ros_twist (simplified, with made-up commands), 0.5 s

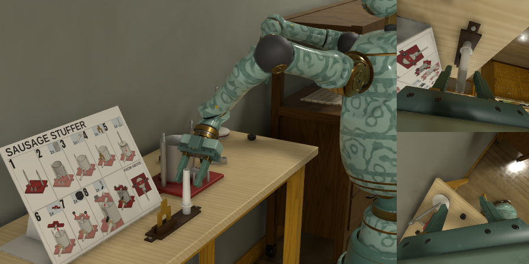R 630 -51 195, 23 13 -96, -39 -90 -21, 71. L 248 658 98, -19 64 -74, -96 -28 0, 49. Base. Camera -857 1685 727, 69 -66 -31, -69 -72 0

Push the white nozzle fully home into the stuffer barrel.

right_twist: {linear: {x: 0.000, y: 0.000, z: 0.000}, angular: {x: 0.00, y: 0.00, z: 0.00}}
right_gripper: {position: 0.071}
left_twist: {linear: {x: -0.010, y: 0.041, z: -0.045}, angular: {x: 0.00, y: 0.00, z: 0.00}}
left_gripper: {position: 0.049}
cmd_vel: {linear: {x: 0.000, y: 0.000}, angular: {z: 0.000}}
